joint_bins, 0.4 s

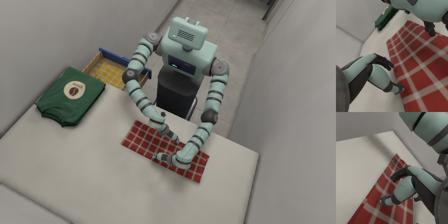R joints 107 22 -79 62 128 -62 -14, 575 137 859, 0 0 -100, 7 100 0, 57, tips 13 4 104, 18 74 105, 4 74 105. L joints 89 30 -27 36 114 -103 -32, 704 138 860, 0 0 -100, -18 98 0, 56, tips 13 -5 105, 18 -73 106, 4 -73 105. Torso joints 133. Base. Camera 937 171 1898, -44 -11 -89, -42 90 10

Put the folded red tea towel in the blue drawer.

125 128 127 130 125 131 127 182 128 128 128 128 128 128 128 128 128 125 127 128 129 126 131 126 177 128 128 128 128 128 128 128 128 128 128 128 128 128
